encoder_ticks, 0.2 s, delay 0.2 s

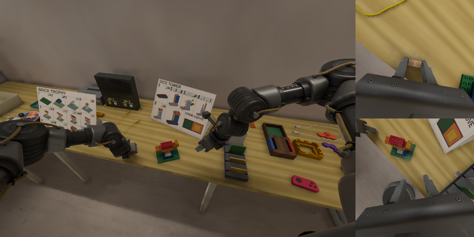R joints 100 40 -109 131 -59 -22 -40, 477 -185 203, 34 25 -91, 58 -81 0, 45. L joints 80 19 -117 82 -48 -29 -25, 627 177 20, 43 4 -90, 8 -100 0, 35. Torso joints 777. Base. Camera 132 -15 699, 73 -13 -67, -18 -98 0
3187,2505,804,3534,1374,1797,1592,45,2959,2261,719,2975,1497,1719,1766,35,777,0,0,2048

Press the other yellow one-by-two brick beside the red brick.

3184,2500,806,3531,1377,1788,1595,45,2965,2264,722,2984,1488,1719,1772,0,777,0,0,2048
